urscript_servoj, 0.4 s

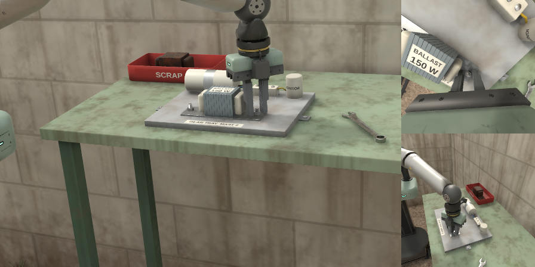R joints -30 62 7 51 -7 67 85, 627 378 914, 0 0 -100, 76 65 0, 20. Torso joints 545. Camera 1071 -877 1388, -39 84 -37, 92 39 -8
servoj([-0.5163, 1.0777, 0.1293, 0.8981, -0.1225, 1.1721, 1.4849])
rq_move(208)
set_torso([0.545])

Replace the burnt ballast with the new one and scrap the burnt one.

servoj([-0.4442, 1.0911, 0.3000, 0.8985, -0.2859, 1.1852, 0.6318])
